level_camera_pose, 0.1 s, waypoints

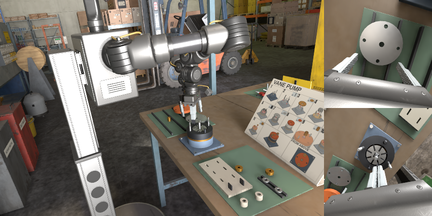R 104 437 961, 0 100 0, -41 0 -91, 3. L 126 535 1240, 9 97 -23, -93 0 -36, 110. Base. Camera 575, -4 37 93, 99 11 0
R526609490500600500459500409003 L532634560509597477407500464110 B500500500

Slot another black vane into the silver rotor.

R526611490500600500459500409000
